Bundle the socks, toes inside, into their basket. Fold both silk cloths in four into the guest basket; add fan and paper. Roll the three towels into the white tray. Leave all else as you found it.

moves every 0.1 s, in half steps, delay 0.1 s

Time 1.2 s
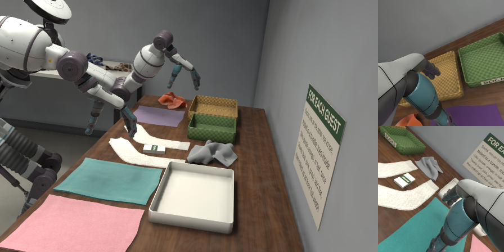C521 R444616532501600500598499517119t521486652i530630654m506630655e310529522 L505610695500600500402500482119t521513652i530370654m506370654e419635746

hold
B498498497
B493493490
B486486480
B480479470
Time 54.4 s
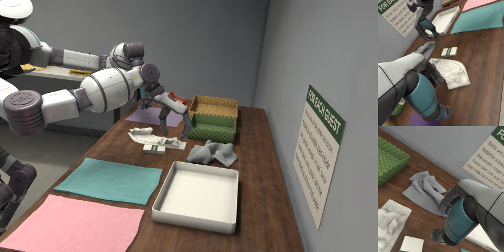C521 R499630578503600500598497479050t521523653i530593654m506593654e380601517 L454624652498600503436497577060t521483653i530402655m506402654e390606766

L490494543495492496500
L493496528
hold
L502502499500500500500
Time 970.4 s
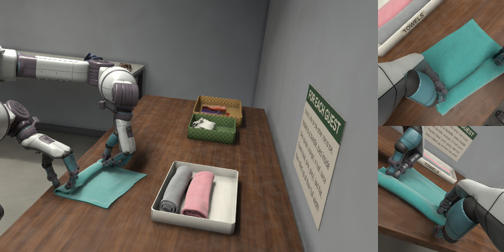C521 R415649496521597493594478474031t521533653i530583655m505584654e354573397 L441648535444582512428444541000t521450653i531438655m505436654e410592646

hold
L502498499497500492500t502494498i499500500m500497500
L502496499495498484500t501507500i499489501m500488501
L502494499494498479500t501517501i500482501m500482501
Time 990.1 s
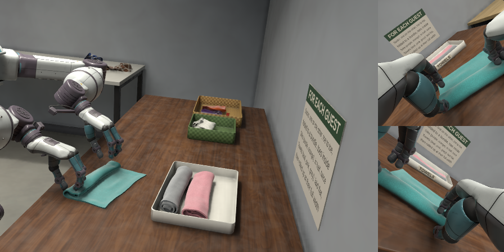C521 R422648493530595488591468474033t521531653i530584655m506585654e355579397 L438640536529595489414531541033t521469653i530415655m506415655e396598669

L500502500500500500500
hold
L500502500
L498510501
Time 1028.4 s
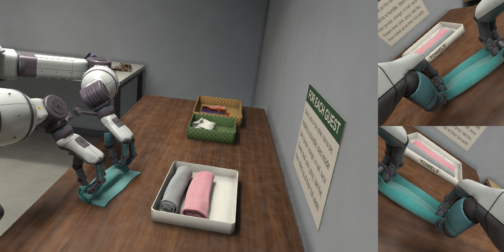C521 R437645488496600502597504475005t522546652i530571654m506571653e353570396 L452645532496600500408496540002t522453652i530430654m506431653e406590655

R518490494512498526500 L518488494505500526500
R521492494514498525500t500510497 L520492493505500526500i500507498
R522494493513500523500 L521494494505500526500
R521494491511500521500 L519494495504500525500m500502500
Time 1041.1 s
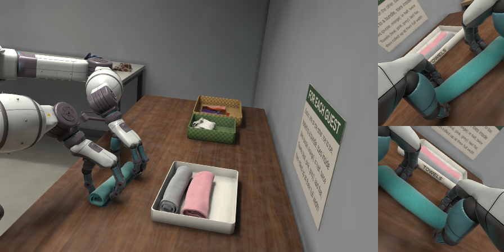C521 R448648487505600498599495486045t521525653i530590655m505590655e355572398 L460648528505600498410505544045t521474653i530409655m505409655e406592653

Rt500503500i500496500m500496500 Lt500498500i500505500m500504500
Rt500503500 Lt500497500
Rt500504500 Lt500497500
Rt500502500i500498500 Li500502500m500502500
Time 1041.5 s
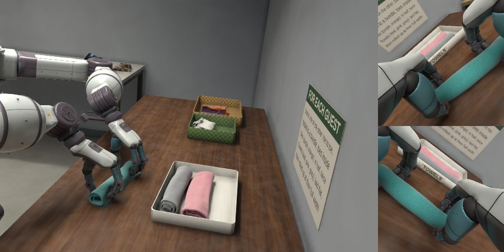C521 R448648487505600498599495486038t521528653i530586655m505586655e355572398 L460648528505600498410505544037t521472653i530415655m506414655e406592653

Rt501507499i500495499m500497499 Lt500493499i500505499m500504499
Rt501511498i500491498m500495499 Lt501489498i500509498m500506498
Rt501511498 Li500507498
Rt500506499 Lt500496499i500503499
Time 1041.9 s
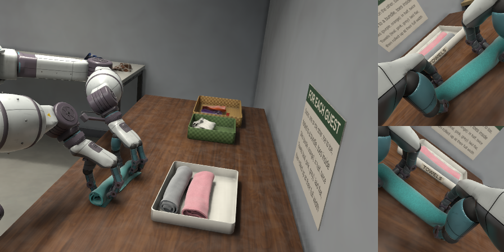C521 R448648487505600498599495486028t522534652i530581654m506583654e355572398 L460648528505600498410505544028t522466652i530419654m506418654e406592653

Rt499500500i500499500m500498500 Lt499501501i500500501m500501501
Rt499497501i500501501 Lt499503501i500499501
Lt499503501i500499501
Rt500498501 Lt500501500i500501500m500502500
hold
Rt500499500 Li500501500m500501500
Rt500499500 Lt500501500
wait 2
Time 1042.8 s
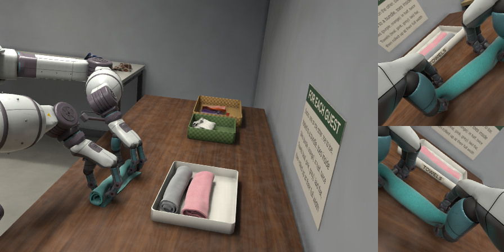C521 R448648487505600498599495486025t522535653i530579654m506580654e355572398 L460648528505600498410505544024t522466653i530422654m506422654e406592653

Rm500500501
hold
Rt500499500
hold
Li500499500
R500498500
R500490500 L500490500
R502480499 L503480500
R503474500 L503472500
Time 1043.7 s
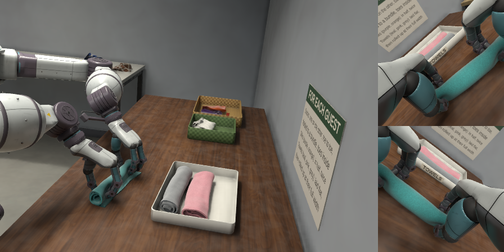C521 R448647487505600498599495486026t522534653i530579654m506580655e355572397 L460647528505600498410505544025t522466653i530421654m506422654e406591653

R503470500 L503472500
R508466501500498500500 L506466501502498499500
R513460500 L508460501
R516458501499496498500e501478504 L511456501499496498500e504474495
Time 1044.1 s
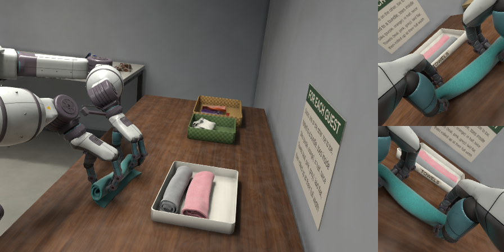C521 R449640487505600498599495487026t522534653i530579654m506580655e354569398 L461641528505600499410505544025t522466653i530420654m506422654e407589653

R516458501e502474503 L512458503499496498500
R518456501500496497500 L512456503
R518460501t500498501i500506501m500505500 L511460501499498498500
R526464501499496498500t500497501 L520462500500496497500t500503500i500495500m500494500e502476493
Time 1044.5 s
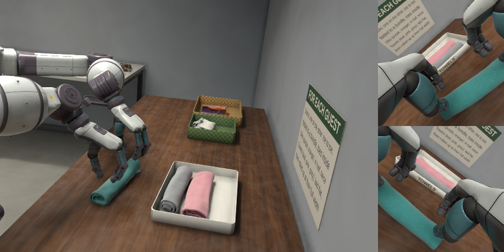C521 R453632488507600498599493489026t522534653i530579654m506580655e354565398 L463632528506600498409506542025t522466653i530421654m506422654e407585653

R530472500499496498500 L526470501i500494500m500493500
R534474499t500499500i500502500 L528474501500496500500
R534478499500496500500 L528478501499496498500
R536474500 L530474500499496498500
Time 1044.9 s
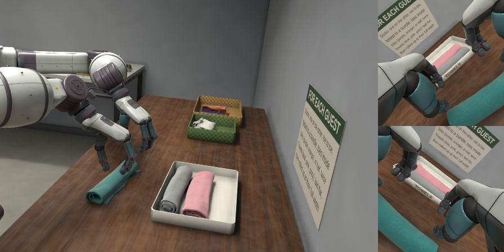C521 R459626487507600498599493491033t521531654i530585655m505585655e357563400 L468626528507600498408507539034t521469653i530415654m505415654e408581651

R534472499500496497500 L530474500500496497500
R533472500500496497500 L528474501500496497500
R532476498 L527476499
R522486499499498498500 L518484501500498500500
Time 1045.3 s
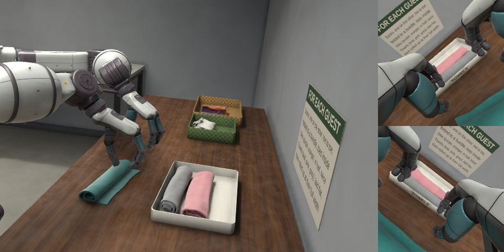C521 R466620487508600498600492494034t521531654i530585655m505585655e359561403 L475621528508600498407508537034t521469653i530415654m505415654e409579648

hold
hold
hold
R500498500
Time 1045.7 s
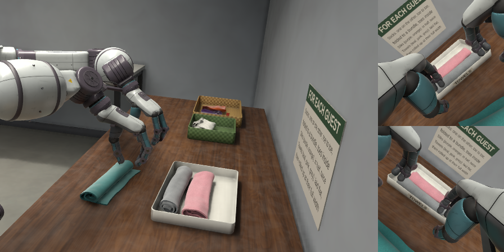C521 R468619487508600498600492495034t521531654i530585655m505585655e360561403 L476620528508600498407508536034t521469653i530415654m505415654e409579648

L500500500
hold
hold
hold
R478512501500504497500t500498500i500502500m500502500e494500492 L482512503498500497500t500502500i500498500m500498500e494500515
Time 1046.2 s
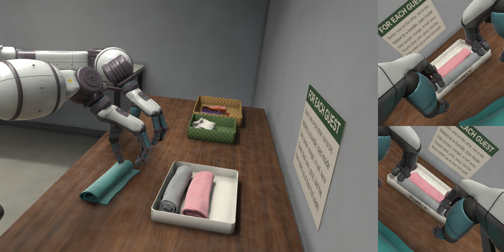C521 R468619487508600498599491495034t521531654i530585655m505585655e360561403 L476620528508600498407508536034t521469653i530415654m505415654e409579648

R457524503501508494500e482500486 L465524507498500494500
R442530504500510493500e478506481 L454530510498500494500
R444528505498510494500 L453530508498502494500
R445528504498510494500 L456528508498502494500
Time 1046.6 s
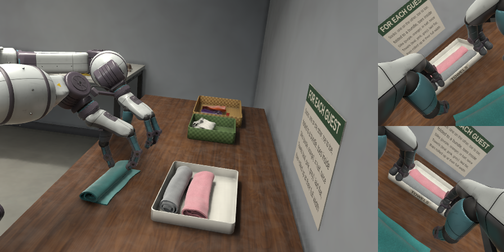C521 R458624488513599497598487489037t521529653i530587655m505587655e356562400 L468624530513599496408513536038t521471653i530413654m505413654e407581653

R445534504499510496500 L454536510498500494500
R448532505499510496500 L457534510499500496500
R449532506499508496500e491514492 L457532510499500496500e487516523
R449534509499506496500e492512493 L457532510498502497500e486516521
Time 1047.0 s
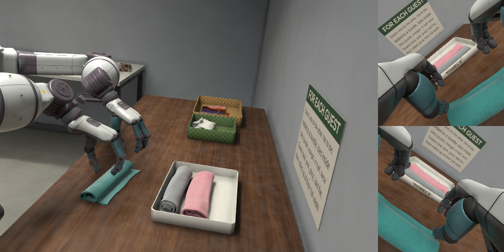C521 R448631489517599495597483482037t521529653i530587655m505587655e353566397 L460631532517599495408517536038t521471653i530413654m505413654e404586658

R449534509499504496500e495514494 L456534511498502497500e484518522
R449536509498506497500e496518495 L456536511499500496500e487518520
R452532506498506497500e498518494 L459534509499500496500
R470520503e499510498 L474522505
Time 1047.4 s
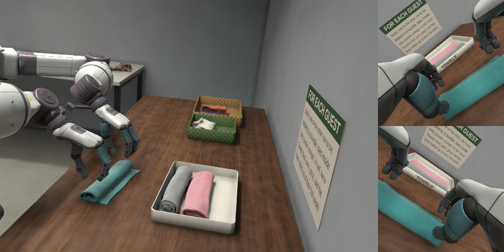C521 R438637490519598494596480479037t521529653i530587655m505587655e352569396 L452637534520598494409520537038t521471653i530413654m505413654e402589662

R488508501
hold
L497508500
hold
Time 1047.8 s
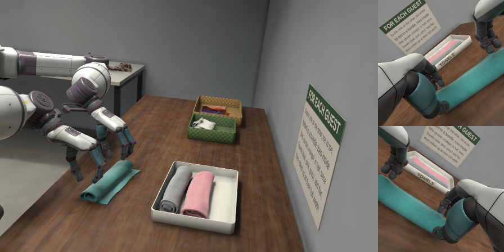C521 R436638490520598493595479478037t521529653i530587655m505587655e352570396 L449639534520598494409521537038t521471653i530413654m505413654e401590663

hold
R498510501 L496510501
R496520501 L494520502
R493528500 L492528503
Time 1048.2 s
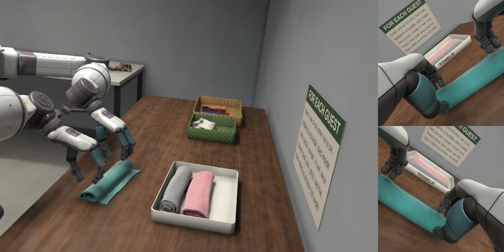C521 R436640491520598493595479478037t521529653i530587655m505587655e352570396 L449640534520598494409521537038t521471653i530413654m505413654e401590663

R494530502500498500500 L494528502
R498536501 L497536500
R502540499e505518504 L502540499
R503528498e504508502 L502530499
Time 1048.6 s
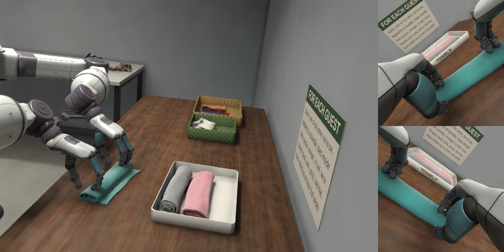C521 R435647491520598493596479479037t521529653i530587655m505587655e353575396 L448648534520598494409521537038t521471653i530413654m505413654e400595663

hold
R500502500m500501500 Lt500500501
hold
Lm501500501
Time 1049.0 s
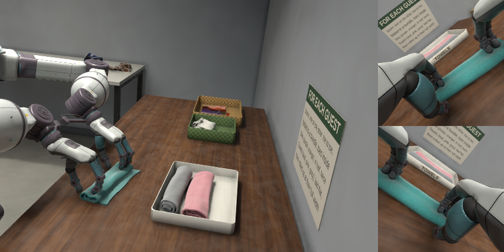C521 R435648491520598493595479479038t521529653i530587655m505587654e353575396 L448649534520598494409521537038t521471653i530413654m505413654e400597663

Rt500503500i500498500m500499500 Lt500498500m500501501
R502502499t500506500i500494500m500495500 L503502500t500495500i500504501m500504501
R504502499i500491500m500491500 L506502498t500494500i500508500m500508500
R508502497t500505500i500494500m500494500 L509504498t500495500i500511500m500506500
R508502497t500505500i500494500m500495500 L509504498t500495500i500506500m500506500
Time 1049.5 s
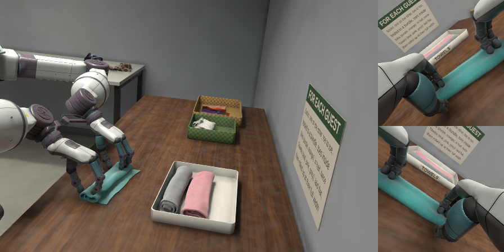C521 R436648490520598493595479479027t521534653i530581655m505581654e353575396 L449649534520598494410521537029t521466653i530417655m506417655e400597663

R506502498t500505500m500496500 L507504500t500496500i500505500m500505500
R506504498t500503499i500497499m500499500 L506504501t500499500i500502500m500501500
R506504498t501508498i499493498m500497499 L507504500t500495499i500505499m500502499
R506504498t501512497i499490498m500496499 L507504500t501490497i500509497m500504498
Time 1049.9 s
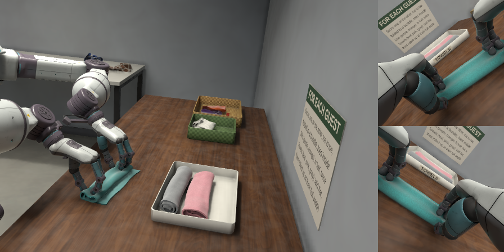C521 R437648490520598493595479479017t522539653i530577654m506577654e353575396 L450649534520598493410521537021t522463653i530422655m506422655e401597662

Rt501511497i499491498m500496499 Lt501487496i499510497m500505498
hold
Rt500503499i500496499m500498500 Lm500502500
Rt499500500i500498499m500499500 Li500504499
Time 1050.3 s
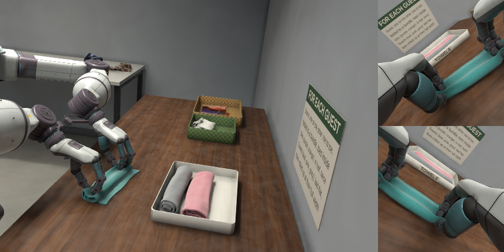C521 R438648490520598493595479479006t522546651i530572654m506574653e353575396 L451649533520598494410521537005t522453651i529429653m506426653e401597662

Rt499498501i500499500m500500501
Lt500498500
Rt500498501i500500501 Lt500499500i500503499
Ri500499500 Lt500501501i500502500
Rt500499500 Lt500502501i500501500m500500501
R502504499m500499500 Lt500503501
Li500500501
Rt500501500
Rt500505499i500497499m500498500 Lt500497499i500503499m500502499
R502504499t501509498i500494498m500497499 L503504500t500492498i500506498m500504499
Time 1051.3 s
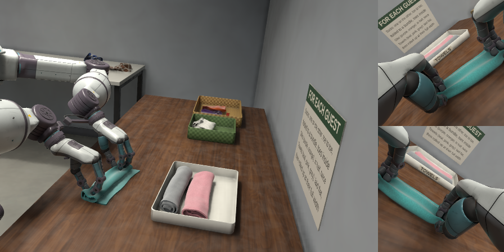C521 R438648490520598493595479479009t522543653i530572654m506573654e353575396 L451649533520598494410521537008t522456652i530429654m506426654e401597662

R503502498t501511497i500492498m500496499 L506504501t501491498i500507498
Li500506498
R503502498 L503502500t500493498i500506498
Rt500509497i500493498m500497499 L503502500t500492498m500502500
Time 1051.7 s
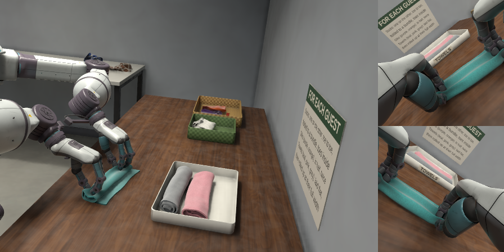C521 R438648490520598493595479479004t522546652i530569654m506571654e353575396 L451649533520598494410521537003t522453652i530431654m506429653e401597662

Li499506498
Rt500510497
R502502499 Lt500492497i499507498m500503499
Rm501497499
hold
Ri499493497
Rm500497499
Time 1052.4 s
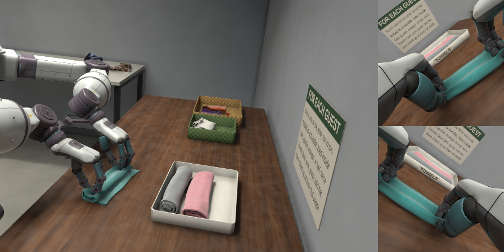C521 R438648490520598494595479479003t522546652i529569654m506571654e353575396 L451649533520598494410521537002t522453652i529431654m506430653e401597662

Li500507498
Lt501491498
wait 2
Lt501490497i500508497
R502502499501500502500 L504502502501498502500m500503500
R508494497503500510500 L510494500503498510500e508480491
R514482495506500521500 L516482498506500521500
R519476495507500522500 L518476497507500522500m500502499
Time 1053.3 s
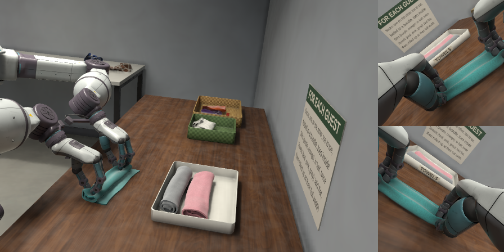C521 R439647489516599495596484479003t522546652i529569654m506571654e353573396 L452648533516599495408517537001t522453652i530431654m506432654e402593660

R519478495506500518500 L518478497506500518500i500509497
R515482496504500515500i500493498e506476508 L515480496505500516500
R515480496504500515500 L515482496504500515500
R515480496504500512500 L515480496504500512500
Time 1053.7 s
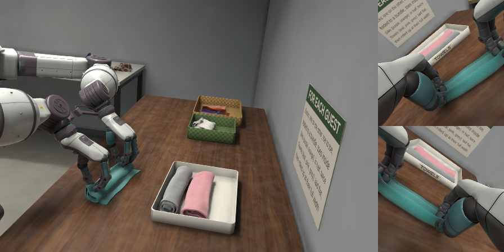C521 R441644489504600498598496478003t522546652i529569654m506570654e354570397 L455644533504600499407504537001t522453652i530432654m506432653e404590657

R514486495504500509500m500497499 L515486496503500510500
R514486495503500508500 L514484495502500506500
R514486495502500506500 L512486496502500506500
R509490498501500504500t501511497 L509488498
